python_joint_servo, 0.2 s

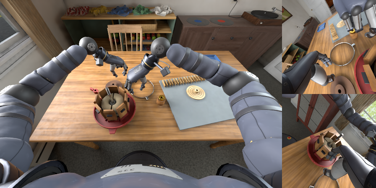R joints 76 25 -72 98 100 -73 -37, 449 28 170, 0 -1 -100, -28 96 -1, 32, tips 15 23 124, 23 70 125, 6 71 125, -10 41 64, -21 39 60. L joints 68 40 -62 87 88 -67 -25, 592 138 140, 0 -1 -100, -44 90 -1, 32, tips 15 -23 124, 24 -70 125, 6 -70 125, -10 -41 63, -22 -39 59. Torso joints 616. Base. Camera 124 1 569, 60 1 -80, 2 -100 0
right.servo_j([1.331, 0.429, -1.265, 1.710, 1.753, -1.281, -0.647])
right.gripper.move(0.032)
right.move_thumb(0.015, 0.023, 0.124)
right.move_index(0.023, 0.070, 0.125)
right.move_middle(0.006, 0.071, 0.125)
right.move_ring(-0.010, 0.041, 0.064)
right.move_little(-0.021, 0.039, 0.060)
left.servo_j([1.187, 0.705, -1.086, 1.519, 1.534, -1.174, -0.429])
left.gripper.move(0.032)
left.move_thumb(0.015, -0.023, 0.124)
left.move_index(0.024, -0.070, 0.125)
left.move_middle(0.006, -0.070, 0.125)
left.move_ring(-0.010, -0.041, 0.063)
left.move_little(-0.022, -0.039, 0.059)
torso.move(0.616)
base.move(0.000, 0.000, 0.000)

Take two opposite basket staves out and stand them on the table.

right.servo_j([1.379, 0.391, -1.284, 1.813, 1.654, -1.204, -0.345])
right.move_index(0.023, 0.071, 0.125)
right.move_ring(-0.010, 0.040, 0.065)
right.move_little(-0.021, 0.040, 0.060)
left.servo_j([1.189, 0.825, -1.033, 1.626, 1.648, -1.256, -0.520])
left.move_ring(-0.010, -0.041, 0.064)
